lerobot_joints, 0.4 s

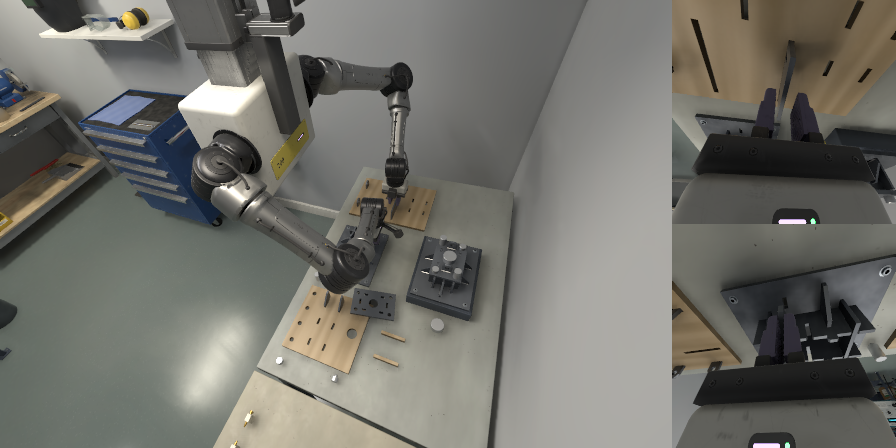R joints 54 8 -109 96 50 -74 -79, 307 52 79, 0 0 -100, -1 -100 0, 6. L joints 61 53 -118 111 47 -53 -12, 322 276 72, 0 0 -100, 100 -1 0, 22. Torso joints 594. Base. Camera 556 -600 1022, -34 55 -76, 91 38 -13
{"right_j1.pos": 54.0, "right_j2.pos": 7.6, "right_j3.pos": -109.0, "right_j4.pos": 95.7, "right_j5.pos": 50.1, "right_j6.pos": -74.1, "right_j7.pos": -79.0, "right_grip.pos": 6, "left_j1.pos": 61.1, "left_j2.pos": 52.7, "left_j3.pos": -118.5, "left_j4.pos": 111.3, "left_j5.pos": 47.2, "left_j6.pos": -53.3, "left_j7.pos": -12.3, "left_grip.pos": 23, "t1.pos": 594.2, "forward.pos": 0.0, "left.pos": 0.0, "turn_left.pos": 0.0}

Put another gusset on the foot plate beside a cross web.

{"right_j1.pos": 51.2, "right_j2.pos": 6.9, "right_j3.pos": -110.1, "right_j4.pos": 90.4, "right_j5.pos": 48.3, "right_j6.pos": -70.1, "right_j7.pos": -81.0, "right_grip.pos": 0, "left_j1.pos": 61.1, "left_j2.pos": 52.6, "left_j3.pos": -118.4, "left_j4.pos": 111.3, "left_j5.pos": 47.2, "left_j6.pos": -53.4, "left_j7.pos": -12.3, "left_grip.pos": 23, "t1.pos": 594.3, "forward.pos": 0.0, "left.pos": 0.0, "turn_left.pos": 0.0}
